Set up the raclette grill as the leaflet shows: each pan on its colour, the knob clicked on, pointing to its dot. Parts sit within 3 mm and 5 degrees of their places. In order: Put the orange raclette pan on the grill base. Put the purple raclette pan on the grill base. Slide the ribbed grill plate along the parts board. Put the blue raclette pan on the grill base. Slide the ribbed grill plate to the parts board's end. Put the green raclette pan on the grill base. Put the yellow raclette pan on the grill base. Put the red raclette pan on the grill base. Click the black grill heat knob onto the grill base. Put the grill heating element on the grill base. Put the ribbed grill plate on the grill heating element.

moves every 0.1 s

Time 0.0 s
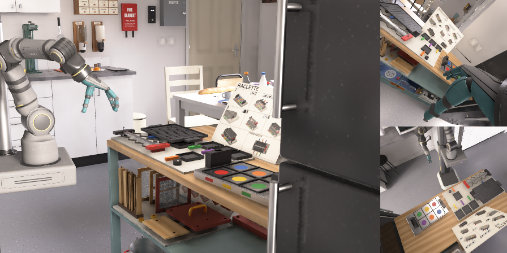C513 R427572631500600500592500538081t513490603i520589604m505590605e342533665

R501500500
hold
Ri501500500
Rm501500500
Ri502500500m502500500
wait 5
R501497501
R501490501e500491500
R501481500e500482500
R501473500e501475500
R501470500e501473500
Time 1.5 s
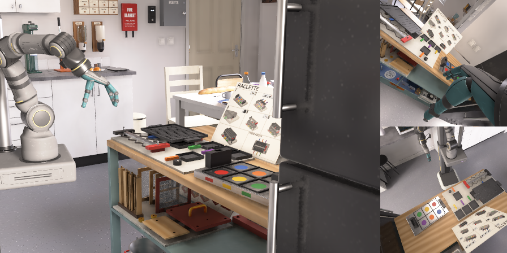C513 R427567631500600500592500538081t513490603i520589604m505590605e342529665

R501471501e501473500
R501476501e500473500
R501485500e499479500
hold
hold
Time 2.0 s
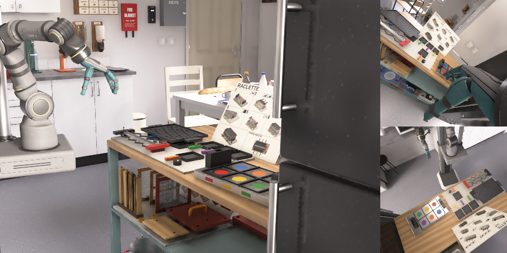C513 R427558631500600500593500538081t513490603i520589604m505590605e342519665

hold
hold
B501499501
B504494503
B510485505
B516476509
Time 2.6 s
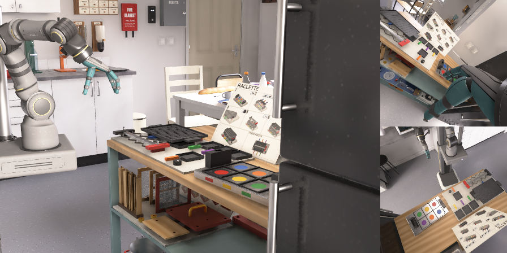C513 R429558631500600500592500539081t513490603i520589604m505590605e345519663

B521468513
B526461515
B530455517
B533450520
B536446522
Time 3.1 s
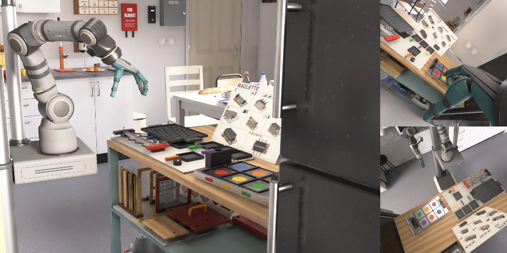C513 R455558621500600500590500544081t513490603i520589604m505590605e368519649

B538444522
B538444522
B537444522
B536446521
B534450520
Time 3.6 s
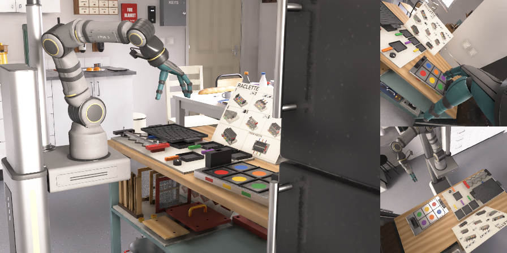C513 R490558610500600500586500551081t513490603i520589604m505590605e400519631

B531455518
B526461516
B521468513
B516476509
B510484506
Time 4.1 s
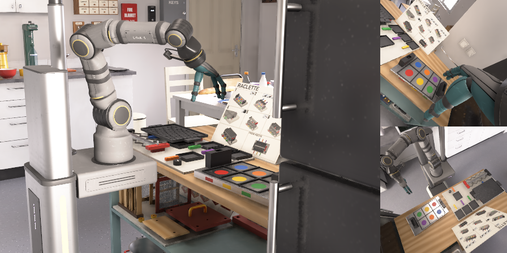C513 R514558606500600500583500556081t513490603i520589604m505590605e423519622

B504493503
hold
hold
hold
hold
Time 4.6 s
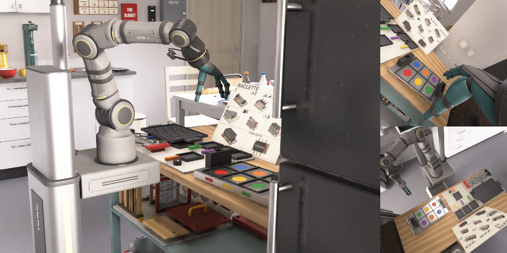C513 R515558606500600500583500556081t513490603i520589604m505590605e425519621

hold
hold
R500500509501497501500t500504501i500492501m500495500
R498500519502493501500t500510501i500487501m500489500
R495500536503487503500t500511501i500486501m500488500
R491500551504481504500t500513500i500489500m500488500
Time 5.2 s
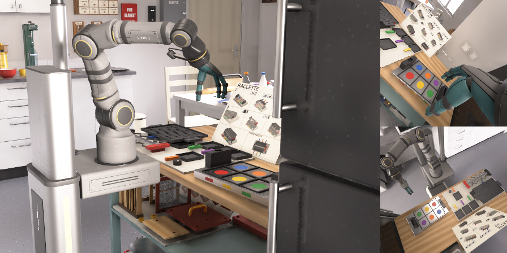C513 R514558611499600502578500562068t513498605i520577606m505580605e424519620

R488501563505476505500t500511500i500489500m500488500
R486504568506473506500t500511500i500489500m500488500
R485513569506472507500t500512500i500489500m500488500
R484523568506472508500t500511500i500495500m500489500
R483536567505472508500t500509500i500495500m500495500
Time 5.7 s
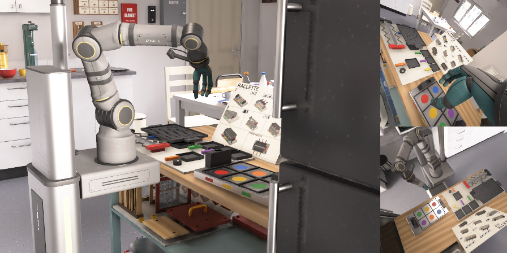C513 R507562638488599506550501587035t513515605i520561606m505563605e425520618

R482546565504472508500t500503500m500496500
R481552563504472509500t500499500m500499500
R481555561503472509500t500505499i500496499m500496499
R481555558502473509500t500502500i500500499m500499500
R482553554501474508500i500501500
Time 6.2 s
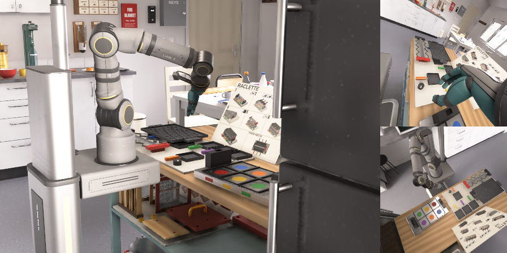C513 R498583665473596502511501599024t513521604i520557605m505558605e437517622

R486543542501479507500e537489554
R491531530500485504500m500501500e528494542
R494522521500489502500e522501512
R495518518500490502500e524507484
R495519517500490503500e529512471
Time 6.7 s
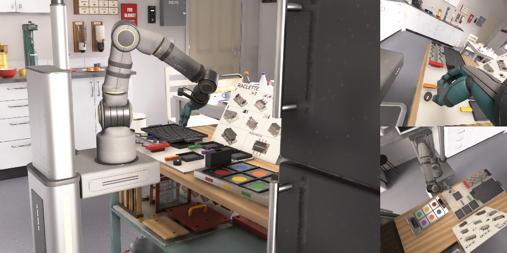C513 R492597678466594495486500599027t513520605i520559605m505559605e450515634

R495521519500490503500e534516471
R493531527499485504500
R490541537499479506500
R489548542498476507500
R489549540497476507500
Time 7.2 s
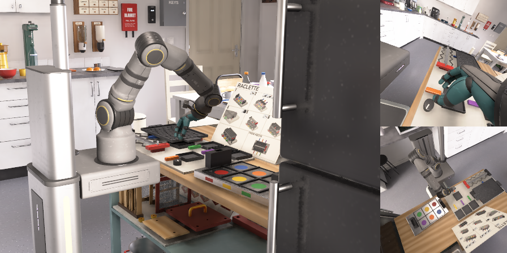C513 R488611689461591485463499593027t513520605i520559605m505559605e473527627

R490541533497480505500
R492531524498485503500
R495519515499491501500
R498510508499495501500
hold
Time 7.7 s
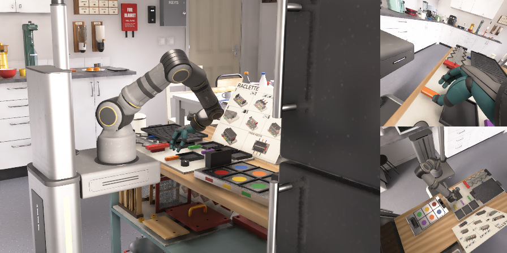C513 R485623699461588474444500583027t513520605i520559605m505559605e489539635

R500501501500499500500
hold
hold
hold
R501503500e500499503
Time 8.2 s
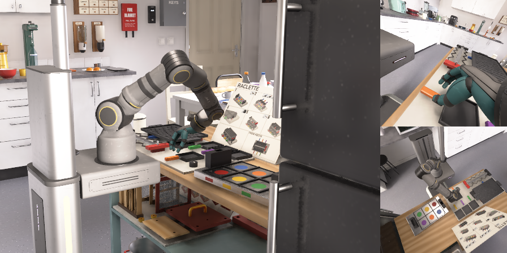C513 R485624699461588473443500582027t513520605i520559605m505559605e489539636

R501508499
R502513499
R501515499t500504500i500497500m500497500
R501514499t500506500i500494500m500495500
R501512500m500495500
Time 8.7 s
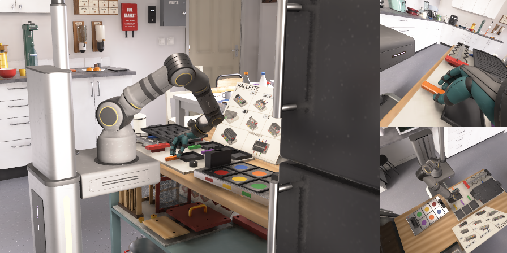C513 R485629699461588473443500582019t513524605i520556606m505556605e491541637

R501508500t500505500i500494500m500495500
R500505500t500504500i500495500m500495500
Rt501508498i499495499m500496499
Rt502519493i498491497m500492496
Rt503525489i498488495m499490494
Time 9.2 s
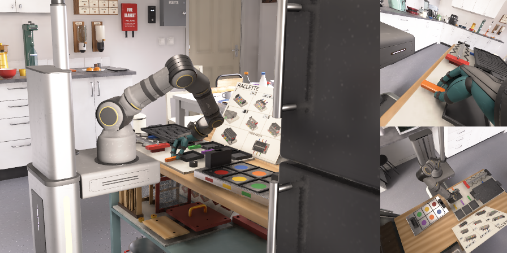C513 R485631699461588473443500582011t513528604i519551606m506552605e492543637

Rt502520492i499490496m499492496
R501500500i499489496m499490496
hold
R501497500t501519493m500491497
R500490500t501518493i498490497
R500478500
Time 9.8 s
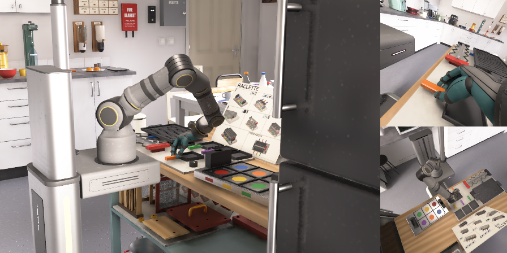C513 R485629699461588473443500582011t513528604i520551605m505552605e491542637

R500464500500501500500t501516494i498491497m500492496e483478496
R502455500500503500500t502514495i499492497e478474495
R504453501500506500500t501513496m499493497e476474494
R506461501500507500500i499493498e480480494
R505474500500506500500e486487496
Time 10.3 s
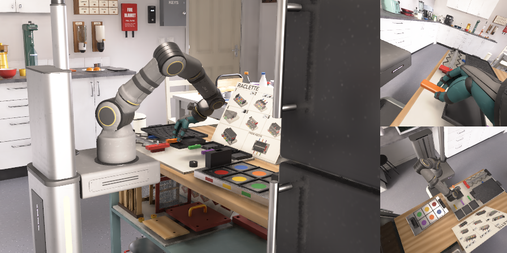C513 R487612699460588476449500586011t512527605i520551605m505552605e483533634

R504486500500504500500t502514495
hold
hold
hold
hold
R502491500500504500500
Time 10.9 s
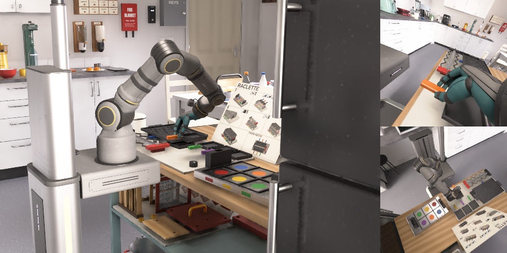C513 R487610699459588477451500587011t513528604i520551606m505552605e481531634

R505481499501509500500t502515495i499492497m500493497
R510471498501518501500
R514467496501525501500
R517470495501530501500e464478493
R519474493501532501500t502516495m500492497e462478497
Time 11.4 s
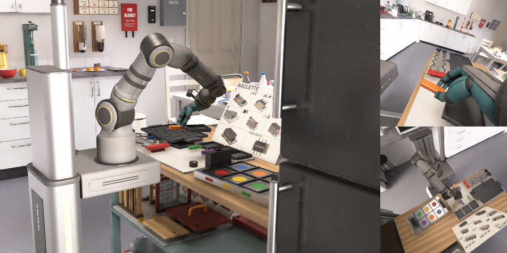C513 R491599699454588489475499597011t513528604i520551605m505552605e472525630

R521478492501533500500
R523480490501534501500
R524481488501534500500
R525481487502534500500t502514495i499493498m499493497e461484521
R526482485501534500500e460484535
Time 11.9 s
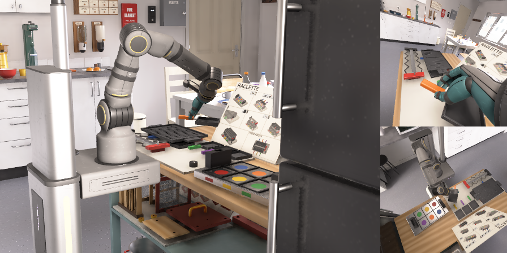C513 R501590696455588514525497597011t513528605i520551605m505552606e455517632

R528484484501534500500t501513496i499494498m500494497e463488559
R530487482501534500500t501512496m500494497e470495571
R532487482501534499500
R534488480502534499500
R535490478501534499500t501513496
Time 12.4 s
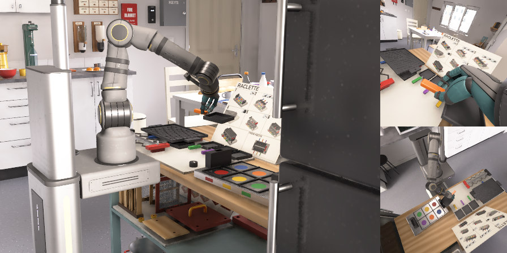C513 R514584689468588535569496573011t513528604i520551605m506552605e442514656

R536493477501534499500t502514496i499493498
R537497476501534499500t502514495m499493497
R538500476501534498500
R539503475501534499500
R540507475500534499500
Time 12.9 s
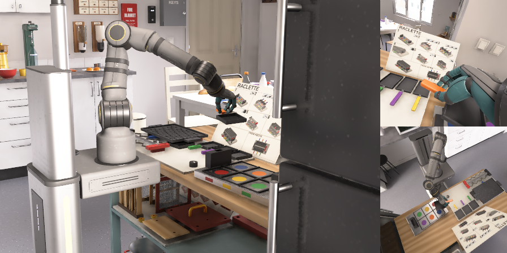C513 R531583680490587548595494531011t513528604i520551605m505552605e441516664

R541510474500534499500
R541513474500534498500
R542516475499534498500t501515495i498492497
R542518475499534498500
R541521475499534498500
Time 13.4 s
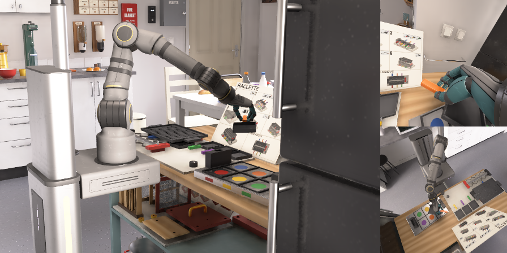C513 R549588670515587547598493482011t513528604i520551605m505552605e447517666

R540528474499534498500t502516495m500492497
R538537474499534498500t502516494i499491497m500492496
R536549475499533499500t502517494e542541542
R532558477499531499500t502516494
R525557481499526499500
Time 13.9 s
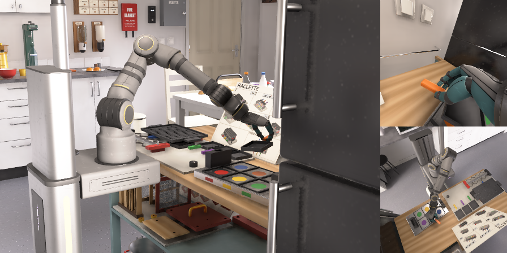C513 R566605659537587533578491438011t513528604i520551605m505551605e462531682

R518549486499520499500
R511533491500513499500
R506519496500507499500
hold
hold
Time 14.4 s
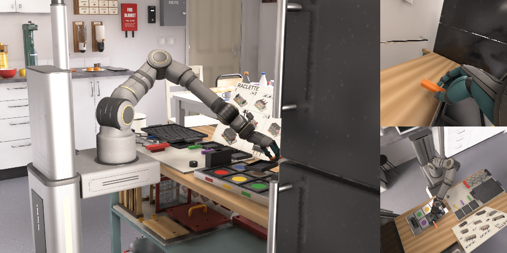C513 R571619655543587525564490424011t513528604i520551605m505551605e470542688

hold
R500500500
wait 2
R500502501500500501500
R501505502500500502500
R501507502500499502500
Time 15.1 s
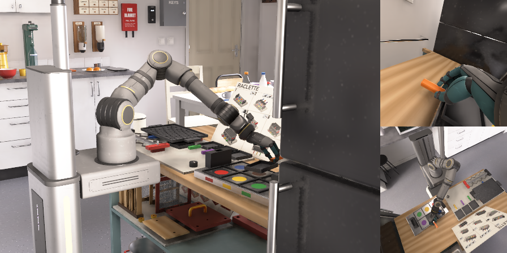C513 R571620655543587525564490424011t513528604i520551605m505551605e471542688

R501509501500499502500
R500508501500500501500
R499507500500502501500
R497506499500505501500
R497504500500507502500
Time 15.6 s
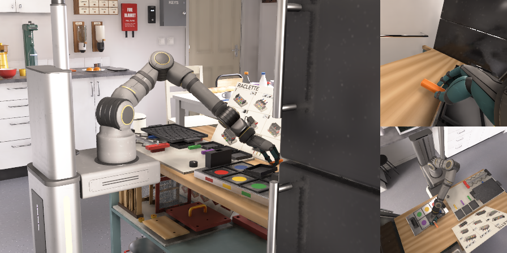C513 R571623655541588524563491423011t513528604i520551605m505551605e472543687

R497506499501508503500
R499502500502507503500
R500502499502505505500
R501501499503503506500t501513496i499493498m500494497
R501502499503500505500t501504499i500498499m500498499
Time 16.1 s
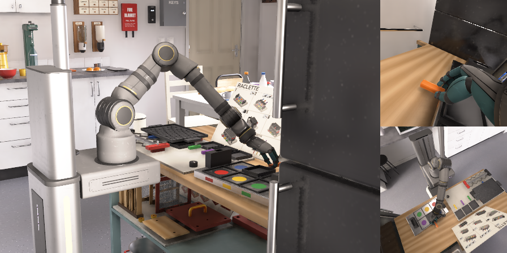C513 R570625655539590522556496417011t513528604i520551605m505552605e477534671

R501502499502499504500t500499500i500501500m499500500
Rt500499500i500501500m500501500
Rt500498500i500502500m500502500
Rt500498500i500503500m500502500
Rt500494500i500506500m500505500
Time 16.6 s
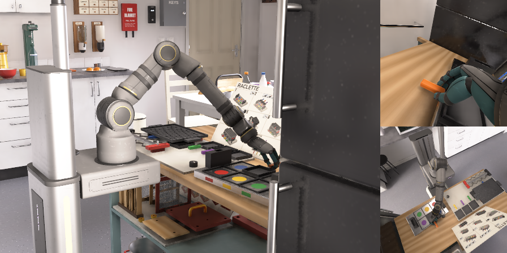C513 R571625655535590524557499418017t513525604i521554605m505554605e478533667

hold
hold
hold
R500493500500499500500
R499486501500498500500
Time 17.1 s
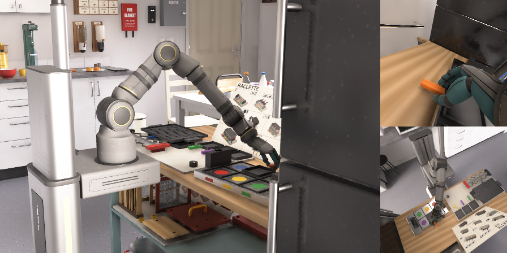C513 R571625655535591524557499418026t512520604i521559605m505559605e478532667

R496478505500493500500
R493475511500487500500
R489479518500479500500
R484487523500473500500
R480495527500469501500
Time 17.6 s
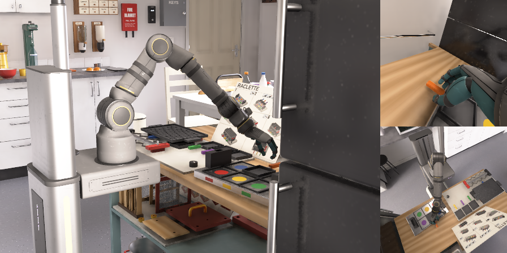C513 R567617660530590531573499432026t512520604i521559605m505559605e472526662

R477499530500467501500e483498522
R476499530500467501500e485499519
R476499530500467500500
R477499530500467500500
R477500531500467500500
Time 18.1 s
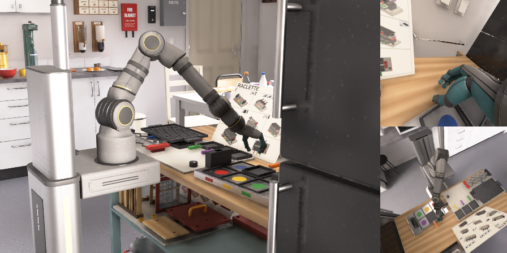C513 R556616673511591540597499474026t512520604i521559605m505559605e466524668

R477500532500467501500
R477500533500467501500
R478500533500466501500
R479499533500466500500
R480500533500466500500
